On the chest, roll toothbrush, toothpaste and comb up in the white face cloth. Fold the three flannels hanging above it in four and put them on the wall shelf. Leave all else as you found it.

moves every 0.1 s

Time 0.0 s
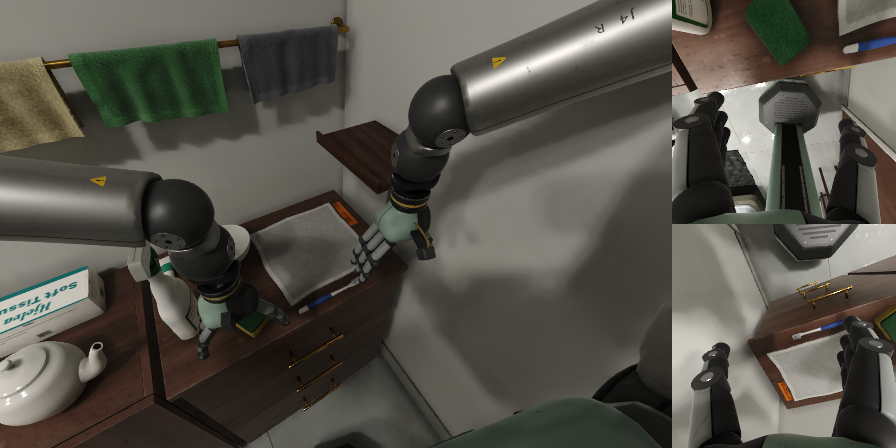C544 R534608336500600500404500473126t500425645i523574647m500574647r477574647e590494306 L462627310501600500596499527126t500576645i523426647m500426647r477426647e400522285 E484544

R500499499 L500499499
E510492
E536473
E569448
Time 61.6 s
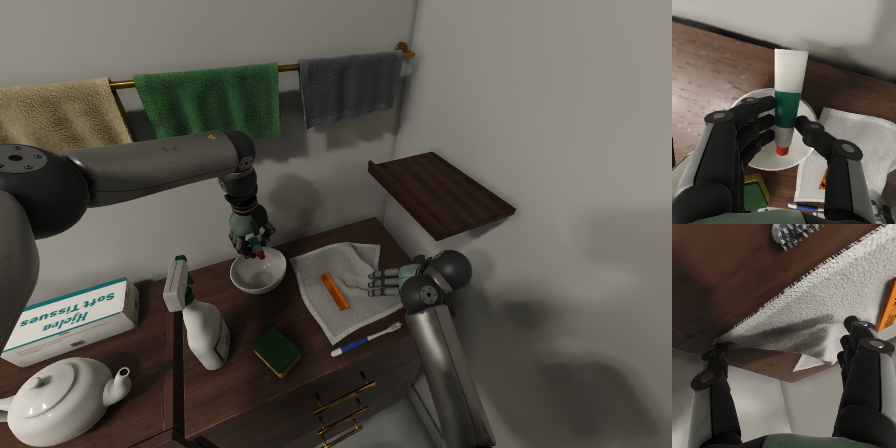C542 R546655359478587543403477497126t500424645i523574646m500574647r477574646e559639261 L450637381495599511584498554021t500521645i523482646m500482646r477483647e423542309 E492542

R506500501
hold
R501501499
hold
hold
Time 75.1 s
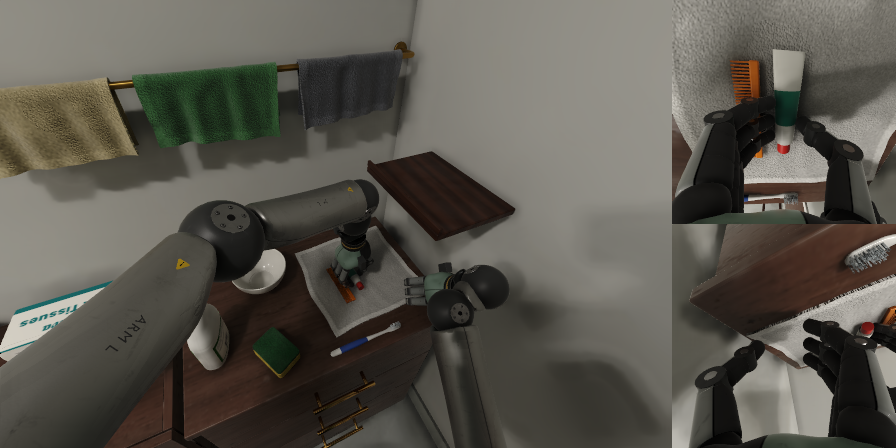C542 R559651353483584552401486490044t500468645i523530647m500530646r477530647e560641251 L517657371505599510590491542023t500523645i523482646m500482646r477483647e469560309 E492542

Li500498500m500498500r500498500
Lt500505500i500494500m500494500r500492500
Lt500506500i500492500m500493500r500491500
Lm500494500
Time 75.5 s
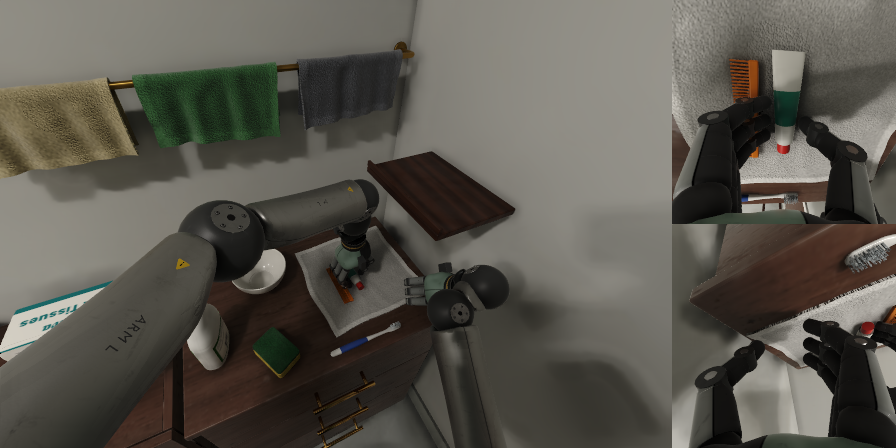C542 R559651353483584552401486490044t500468645i523530647m500530646r477530647e560641251 L517657371505599510590491542033t500527645i523476646m500476646r477476647e469560309 E492542

hold
Lt500501500
hold
hold
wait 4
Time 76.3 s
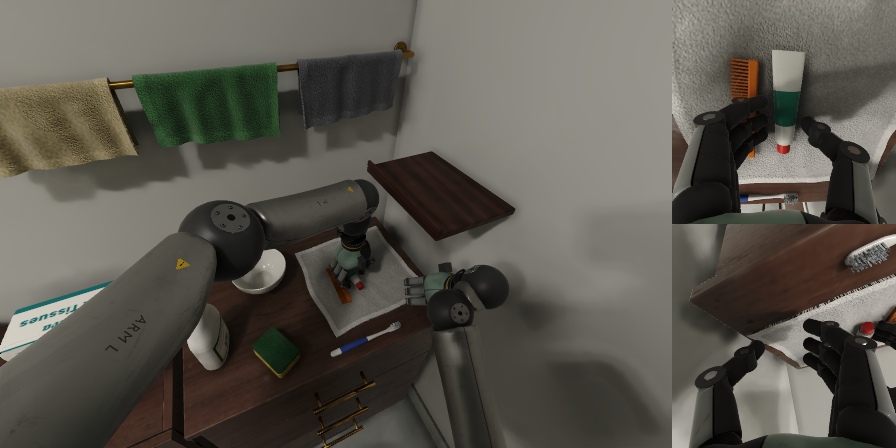C542 R559651353483584552401486490044t500468645i523530647m500530646r477530647e560641251 L517657371505599510590491542037t500529645i523473646m500474646r477473647e469560309 E492542

L499491498501500500500
L498482496501498499500
L497477493501494498500
L498477490501490497500
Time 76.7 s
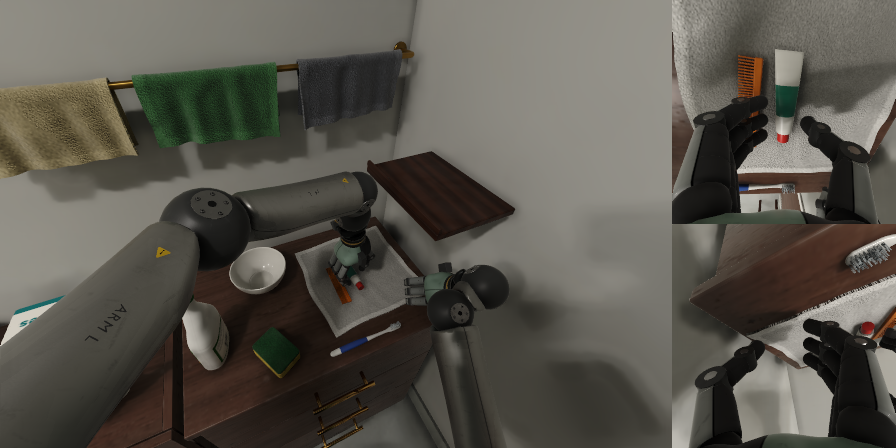C542 R559651352483584552401486490044t500468645i523530647m500530646r477530647e560641251 L516653371506599511589490545037t500529645i523473646m500474646r477473647e463555311 E492542

L499482486500487496500
L500489483499484496500
L501494481499483496500
L501495480498483496500
